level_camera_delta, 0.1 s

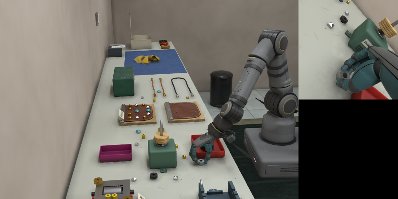R 164 676 1126, 0 100 0, -100 0 8, 16, tips 13 24 104, 20 52 105, 5 53 105. Base. Camera 691, -1 35 94, 100 4 0

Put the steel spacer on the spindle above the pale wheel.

R499487500500500500485t501512497i499495499m499494498
